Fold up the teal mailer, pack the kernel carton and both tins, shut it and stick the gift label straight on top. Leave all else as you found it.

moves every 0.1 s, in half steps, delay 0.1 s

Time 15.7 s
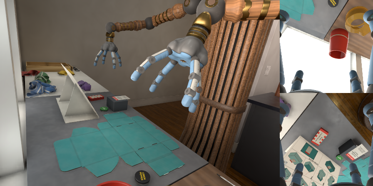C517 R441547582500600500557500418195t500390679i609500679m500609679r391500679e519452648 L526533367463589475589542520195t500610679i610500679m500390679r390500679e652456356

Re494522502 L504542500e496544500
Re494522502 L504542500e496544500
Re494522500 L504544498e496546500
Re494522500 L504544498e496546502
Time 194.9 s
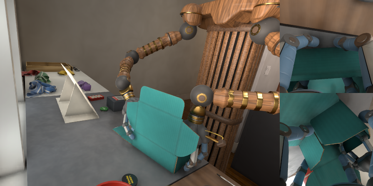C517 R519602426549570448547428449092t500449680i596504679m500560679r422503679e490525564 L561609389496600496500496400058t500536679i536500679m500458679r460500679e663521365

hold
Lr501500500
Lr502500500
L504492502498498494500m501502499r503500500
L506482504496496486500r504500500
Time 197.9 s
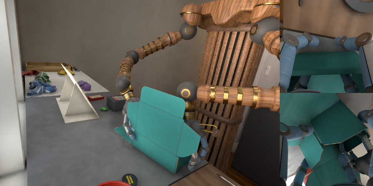C517 R519601426549569447547428450093t500447679i595503679m500560679r422502680e490526564 L564607387515597483500483402063t500539679i538500679m500456679r463500678e648517363

Rt500498500i500499500r501498499 L498476502498498518500m500491500r484504499
Rt500497499i501499499r502496498 L498478502494498522500m500498500r487502500
Rt500495499r502495498 L498482500490500524500r492501500
Rt500494499r504494498 L500490500492500518500m500503500r496500500
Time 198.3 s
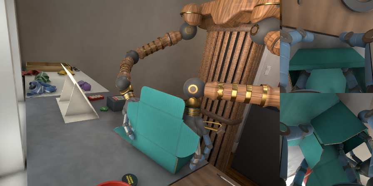C517 R519601426549569447547428449093t500448678i596503679m500560679r421500679e490525564 L563603387505598483503483402090t500552679i552500679m500442679r444505678e655516363

Rt500493501i498499500 L502496500496500508500m500503500r502496501
Ri496499501r506498501 L500498502m500504500r506495501
Rt500494503i494500501r507501503
Lm501504499
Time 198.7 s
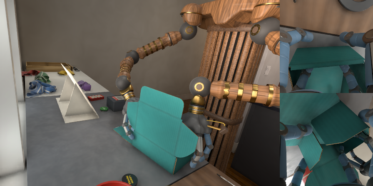C517 R519601426549569447547428449095t500445677i597502678m500560679r422497677e490525564 L562602387497598479504479402089t500553679i553500679m500444679r443502678e660517363

L500494498490500510500
L500488494478500526500
Rt500499501i499500501r500502499 L502482492468498536500
Rr500503498 L502482492462494540500
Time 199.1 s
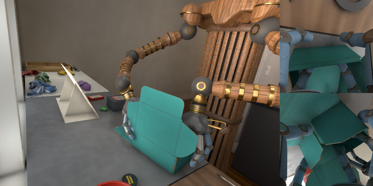C517 R519601426549569447547428449094t500446678i596502678m500560679r423498680e490525564 L561600386488595472507473404087t500553679i553500679m500446679r447500679e664517363

Rt500498501r499503498 L500484492464492538500
Rt500496500i497500501r501503498 L500486494468492536500
Rt500494500i496500501r502502499 L504490496476488530500
Rt500492500i494500501r504500500 L508496500488482522500
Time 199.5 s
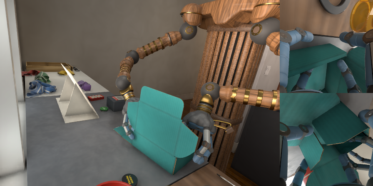C517 R519602426549569447547428449093t500448679i597503679m500560679r421501678e490525564 L561596383466579449522454414087t500553679i553500679m500446679r447500679e673522368

Rt500491501r505498502 L506500500496480514500
L506504500500484508500m500502500
L504504500
L502502500500496500500
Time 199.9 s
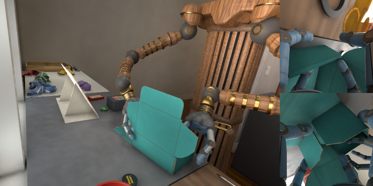C517 R519601426549569447547428449095t500446678i595503679m500560679r422500679e490525564 L562596382464572441538454420087t500553679i553500679m500446679r447500679e676529372

hold
L500500502
Rt500500502i500500499r501499500 Lm501501501
Rr502499500 L500502498500504500500
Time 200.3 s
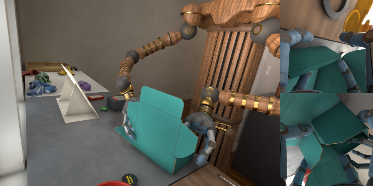C517 R519601426549569447547428449095t500446678i595503679m500560679r422500679e490525564 L562596382465572440540454421087t500553679i553500679m500446679r447500679e676530373

Rt500500503 L498504494502508498500
Rr504498500 L498506494502508498500m501500500
Rt500496502i497499501 L498508496500506498500
Rt500493501i496499502r505498500 L500508498498504496500
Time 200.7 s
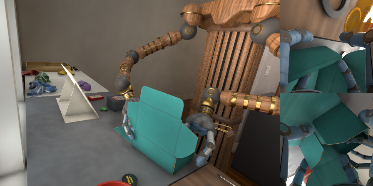C517 R519601426549569447547428449092t500449680i597503678m500560679r422500679e490525564 L561597381463573443536455419087t500553679i553500679m500446679r447500679e677527372

L502508498496504494500r501499500
L504508496496506494500m502500500
L504506494496506492500r503498500
L504506494498506492500
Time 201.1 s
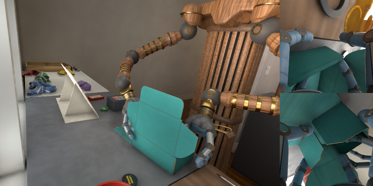C517 R519601426549569447547428450093t500448680i596502679m500560679r422499679e490525564 L561598381462572443532452418087t500553679i553500679m499446679r444502679e676526370

L502506494498506492500m502500499r505497500
L504506494498504492500
Lm503500499r506496500
Lm503500500r507496501
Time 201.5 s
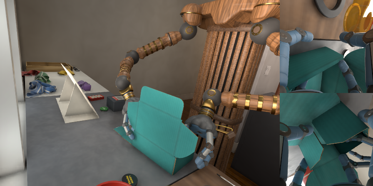C517 R519601426549569447547428450093t500448680i596502679m500560679r422498679e490526564 L561598380461572443526449418088t500553679i553500679m499445679r444501678e676523369

hold
Lr508496500
hold
L504508494500500494500m503502500r508496499
L506510494500502492500r509496499
L508510494r509496499
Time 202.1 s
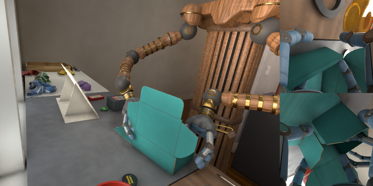C517 R519601426549569447547428450093t500448680i596502679m500560679r422498679e490526564 L561598380461572443526449418089t500553679i553500679m500444679r445501679e676523368

L506510494500500494500r510495499
L506510494
L506510494m503503500r511495499
hold
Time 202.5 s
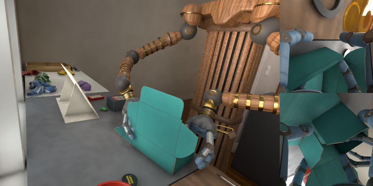C517 R519601426549569447547428450093t500448680i596502679m500560679r422499679e490526564 L561598380460572443524448418088t500553679i553500679m500444679r444501679e676522368

Lr512495498
L506510492498500492500m503503499r513494498
L506508490496504488500
L506506490496508486500r514494498
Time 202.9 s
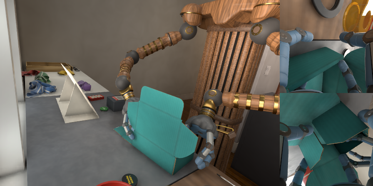C517 R519601426549569447547428450093t500448680i596502679m500560679r422499679e490526564 L561598380460572443523447418088t500553679i553500679m500445679r444501679e676522368

L504506490494508488500m503504499
L504508492496504490500r514494497
Lm503504499r511498497
Lr506500498
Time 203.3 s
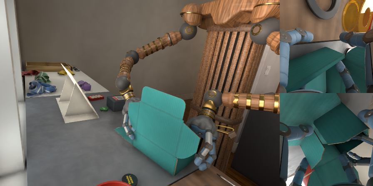C517 R519601426549569447547428449093t500448679i596503679m500560679r422499679e490526564 L561598379461572442516444419088t500553679i553500679m500445678r452494679e674519366

Lm504504500r505501499
Lr503501499
L502498500496500498500r502502499
L500496506496502496500m504503500r501503499
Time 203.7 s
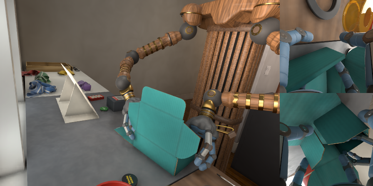C517 R519601426549569447547428450093t500448679i596503679m500560679r422499679e490526564 L561598379462572443515444419087t500553679i553500679m500446678r453494678e673519366

L498490508496500498500r500504500
L498484504498496504500r498505500
L502484500502490508500m503503500r495504501
L506488498508486510500m502503500r494503501
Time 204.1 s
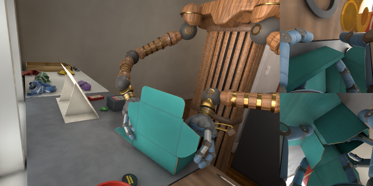C517 R519601426549569447547428449093t500448679i596502679m500560679r422499679e490525564 L561597380462571441516443420087t500553679i553500679m502446679r453498678e672519366

L508494498508484514500m501503500r495503501
L510500498506484516500m500504499r497503501
L510504498502492508500
L508504496496502498500m499505499
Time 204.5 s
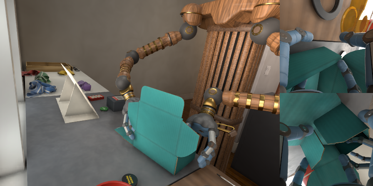C517 R519601426549569447547428449093t500448679i596503679m500560679r422499679e490526564 L562596379462571441531450419089t500553679i553500679m502444680r446501679e677523369

L504502496496506496500
Lm500506498r501500500
Lm500507498
Lr502499500
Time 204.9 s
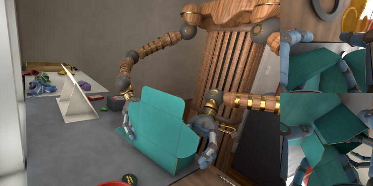C517 R519601426549569447547428449093t500448679i596503679m500560679r422499679e490525564 L563596378461571441528448419090t500553679i553500679m500443680r445502679e678522369

L502498500498500498500r502499499
L504500498498502498500m501508498r503498499
L504500496496506498500
L504500496m502509498r503498499
L504502496r504499499
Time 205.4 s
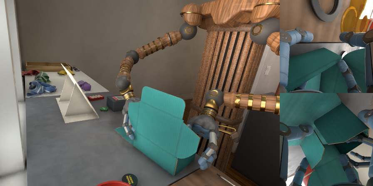C517 R519601426549569447547428449093t500448679i596503679m500560679r422499679e490525564 L563597378460570441527447419090t500553679i553500679m499443679r445501679e678521368

L504504498m503510498
Lm503511498
Lr504499500
Lm503511498
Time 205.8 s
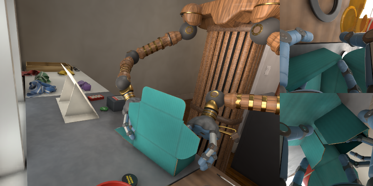C517 R519601426549569447547428449093t500448679i596503679m500560679r422499679e490526564 L563597378460570441526447420090t500553679i553500679m499443679r446501679e678521368

Lm504511498
L504502498r505498499
L504508498500500496500m504512497
L504510498
L504512498502500494500
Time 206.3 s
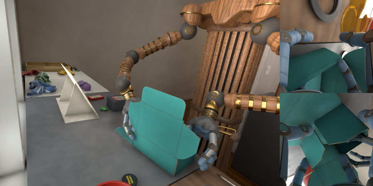C517 R519601426549569447547428450093t500448679i596503679m500560679r422499679e490526564 L563597378459570441526447420089t500553679i553500679m499444679r446501679e678521368

L504514496m504510498r507496500
L506514496m505509498
Lr509494500
Lm505507498r510493499
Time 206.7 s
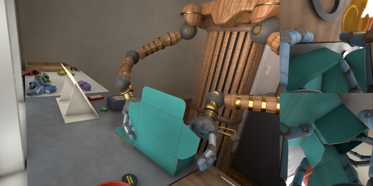C517 R519601426549569447547428450093t500448679i596503679m500560679r422499679e490526564 L563598378459570441526447419085t500553679i553500679m499448678r444503679e678521368

Lm506506498r511492499
Lm506506499
Rt500497499i499500499r495500500 Lm506505499r512491499
Rt500495499r490500500 Lr513491499
Rt500493498i498500498r488500499 Lm507504499r513490499
Rt500492499i497499499r494500500 Lr514490498
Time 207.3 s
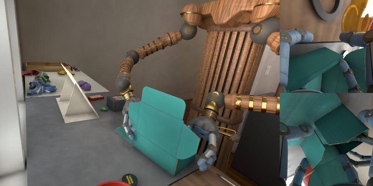C517 R519602426549569447547428449093t500448678i596503678m500560679r418499679e490526564 L563598378459570441526448419085t500553679i553500679m499448678r444503679e678521368

Rt500492501r502500500 Lr514489498
Rt500493503i496499502 Lm506504499
Rt500494505i496499503r505500500 Lm506503499r515489497
hold
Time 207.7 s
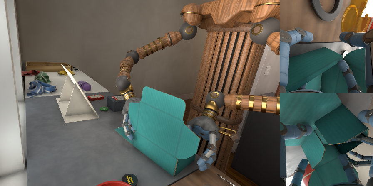C517 R519601426549569447547428449095t500445677i596502677m500560679r414499679e490526564 L563598378459570441527448419086t500553679i553500679m500447678r445502679e678521368

hold
Rt500499499i499501499 L506514496r516489497
Rt500499498 Lm506503500
Rt500498497i499501498 Lr516489496
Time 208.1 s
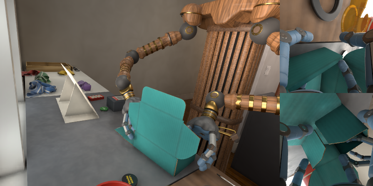C517 R519601427549570448547428449094t500447679i596502679m500560679r417499679e489525564 L563598378459570441527447419086t500553679i553500679m500447678r445501679e678521368

Lm505502500r517489496
Rt500496500i498499500 Lr517489496
Rt500496503i497498502
hold
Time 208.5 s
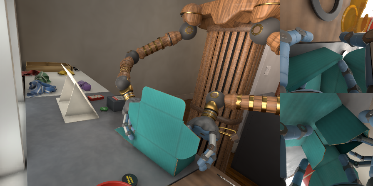C517 R519602426549569447547428449094t500446676i596503677m500560679r417499679e490526564 L563598378459570441527448419087t500553679i553500679m501446679r445501679e678521368

Lr518489496
Rt500499502i499500501 L506516498502496494500
Ri498501501 L506518500504494496500r518489495e494516508
L506518500504494496500m503502500r519489495e496516508
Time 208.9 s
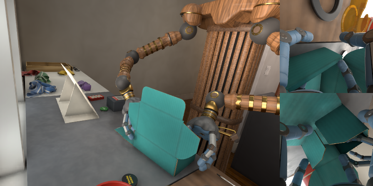C517 R519601427549569447547428449094t500446678i596502679m500560679r417499679e490525564 L562598378459570441528448419087t500553679i553500679m501446679r445500679e678522369

Rt500497502i496501501 L506518500
Rt500495501 L506518500502498494500m501500500
Rt500493500i495500500 Lr520490495
Lm500499500
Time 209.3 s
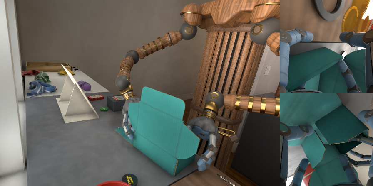C517 R519601427549570448547428449093t500448679i596503679m500560679r417499679e490525564 L562599378459569441531450419086t500553679i553500679m503447679r445500679e680524370

Lm499499500r521490495
Lr521490494
Lm498499500r522490494
L506518500504496494500m498500500
L506520500506494494500m498501500r522491494
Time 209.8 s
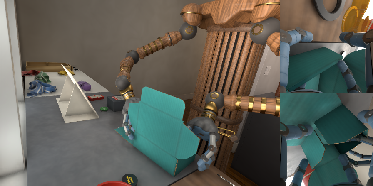C517 R519601426549569447548428450094t500446678i595503678m500560679r417499679e490525564 L562599378458569441531450419087t500553679i553500679m502446679r445499679e680524370

Lr523491494
L506520498504496492500
L506520498r524491494
Lr525491493
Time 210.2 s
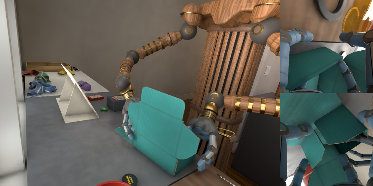C517 R519601426549569447548428450094t500446678i595503678m500560679r417499679e490526564 L562599379458569441534452419086t500553679i553500679m500447679r444500679e680526371

hold
Lr526491493
hold
Lr527491493
L506518498
L506510500504496494500
L504502504506494496500r528492492
L502494506506492496500
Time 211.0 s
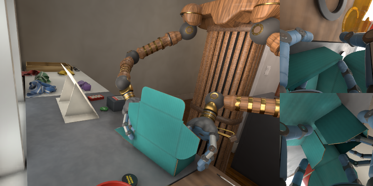C517 R519601426549569447547428450094t500446678i595503678m500560679r417499679e490526564 L562599379458569441535452420086t500553679i553500679m500447679r445499679e681526372

L502490506506492498500
L500492504r515497495
Lr508498497
Lr503500499
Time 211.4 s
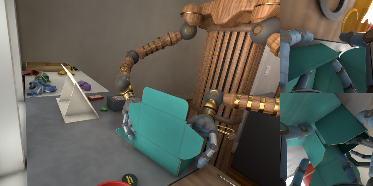C517 R519601426549569447547428449094t500446678i594503678m500560679r417499679e490525564 L562597379460571441539455420086t500553679i553500679m500447679r464491674e680527372

Lr499501501
R502500504 Lt500502500i501500500m500499500r495502502
R500494508 L502498506t500503500i503500500m500497500r490503503
R496486512 L502494510502500498500r487504503
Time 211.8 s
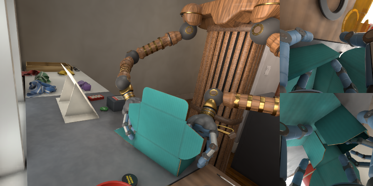C517 R519601426549569447547428450095t500446678i593503679m500560679r417499679e490525564 L562597379461571441539455420087t500554679i553500679m500447679r461492676e680527372

R482476524t500501501i503500500 L500492512508504492500m500498500r487507502
R472472534t500504500e490482526 L500494508514508486500r490506502
R478480526i504499500r499500500e492486516 L500496506512506490500r493504501
Ri502498500r499501500
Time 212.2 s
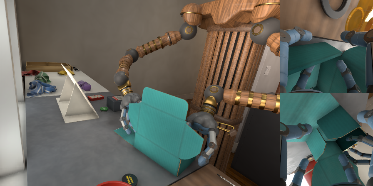C517 R515596431549569447547428449096t500445679i595503679m500560679r417499679e488523569 L562596381464577448533458415091t500556679i556500679m500444679r447499679e679525370

hold
Ri501498500r499501500
hold
Rr499500500
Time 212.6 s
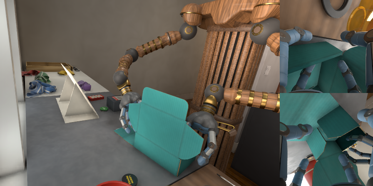C517 R515596431549569447547428449095t500445679i597501679m500560679r416500679e488522570 L562596381464578449533459415091t500556679i556500679m500444679r444500679e679524370

R490486514t500498500i494500500m500497500r506500500 L502498504504502496500t500494500i494500500m500506500r506500500
R470464536498498502500i488500500r511500500 L502500504510506490500t500489500i489500500m500511500r511500500
R454448552494492506500i488500500r512500500 L502500506516508484500t500488500i488500500m500512500r512500500
R452444556490482512500i488500500r512500500e492472544 L500500508520508482500t500488500i488500500m500512500r512500500
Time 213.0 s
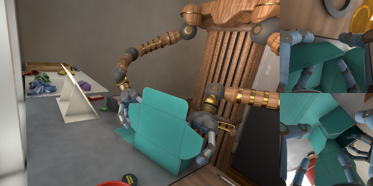C517 R512593435549569447548428450094t500444679i591500679m500558679r421500679e488521574 L563596382466581452529461413081t500550679i551500679m500449679r449500679e678522369

R454448552484472516500i488500500r512500500e492474534 L500500510520510484500t500488500i488500500m500512500r512500500
R458454544482468520500i488500500r512500500 L500502510520510484500t500488500i488500500m500512500r512500500
R462460538480466522500i488500500r512500500 L502504508520510482500t500489500i488500500m500513500r513500500
R462460536480466522500i488500500r505500500 L502502506520510484500t500493497i490500496m500510496r510500496
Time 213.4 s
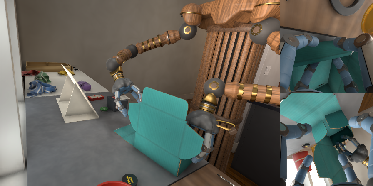C517 R500581447550570449567431471094t500444679i575500679m500557679r437500679e486515583 L563597384475592469518472406048t500533679i535500679m500465679r465500679e675517365

R462460536480466522500i488500500r505500500e496484516 L502504508520510484500t500498500i498500500m500502500r502500500
R462462538482466522500i488500500r502500500e494480514 L502504508518508482500t500498499i496500498m500504498r504500498
R462462538482466522500t500502499i498500500m500496499r504500499e496484514 L502504510518508482500t500488495i484500493m500517493r517500493
R464462538480468520500t500499500i494500500m500499500r501500500e498486514 L502506510520510484500t500478488i469500482m500531482r531500482
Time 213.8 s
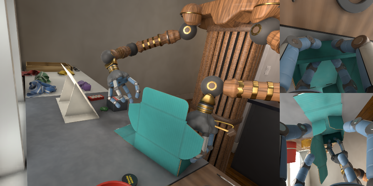C517 R492572455550571451582442500094t500444679i561500679m500557679r443500679e486512589 L563599386486598483508484402036t500528678i528500677m500472678r472500678e670512362

R472468530484476516500t500499500 L500504508516508488500t500503502i504500503m500496503r497500503
R488484514494488508500m500502500 Lt500507504i507499504m501493504r493501504
Rm500501500 Lt500503502i503498502m503497502r497503502
Lt500504502i506499503m501494503r493501503
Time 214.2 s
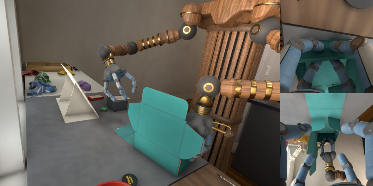C517 R487567460550572452586451517094t500443679i557500679m500556679r443500679e486509592 L564600388493599492503493400027t500524677i523500676m500478676r478500676e666510360

R502500500500500500500 Lr494500503
L502498500
hold
hold
hold
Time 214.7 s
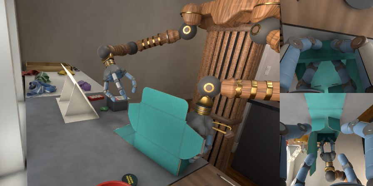C517 R487568459551572452586451517094t500443679i557500679m500557679r443500679e486509592 L564600388493599492503493400035t500527679i528500679m500473679r473500679e666510360

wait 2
Lt500495500i495500500m500505500r505500500
hold
L500500502500498500500t500495500i495500500r505500500
Lt500495500i495500500m500505500r506500500
Lt500495500i495500500m500505500r505500500
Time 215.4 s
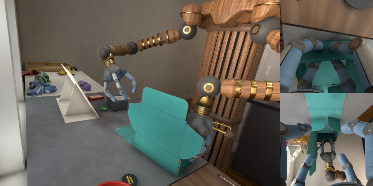C517 R487568459551572452586451517094t500443679i557500679m500557679r443500679e486509592 L563600388493599492504493400025t500522679i523500679m500478679r477500679e666510360

Lt500495500i495500500m500505500r506500500
Lt500500499i495500500m500506500r506500500
Lt500495497i493500496m500507496r508500496
Lt500485491i479500487m500522486r522500486
